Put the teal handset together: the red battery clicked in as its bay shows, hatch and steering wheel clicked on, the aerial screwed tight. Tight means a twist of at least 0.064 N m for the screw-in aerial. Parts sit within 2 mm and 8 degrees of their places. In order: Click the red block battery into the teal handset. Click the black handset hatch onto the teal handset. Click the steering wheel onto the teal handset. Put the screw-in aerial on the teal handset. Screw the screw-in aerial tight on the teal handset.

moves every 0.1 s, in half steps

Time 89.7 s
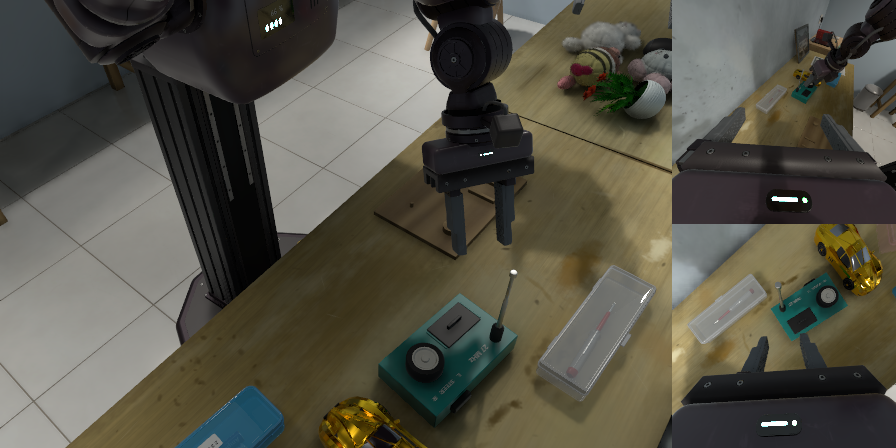C545 R536623360510591459403500476045e476521353 L590587427470539413405493529110e553567542

hold
hold
hold
hold
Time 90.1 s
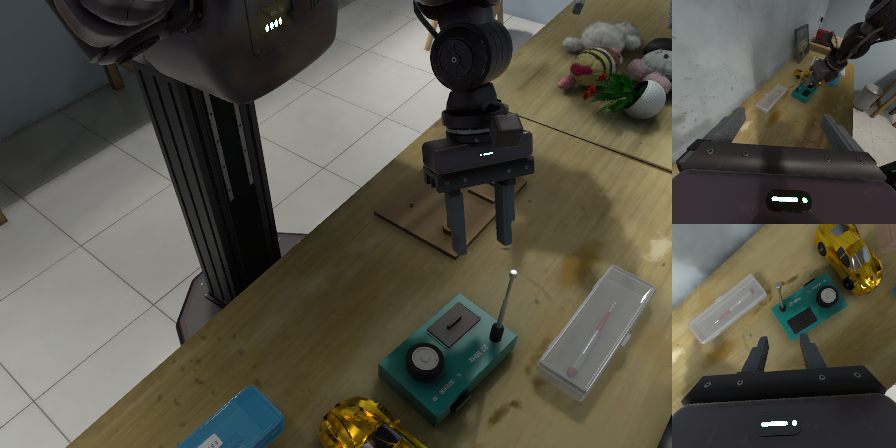C545 R536623360510591459403500476045e476521353 L590587427470539413405493529110e553566542

done
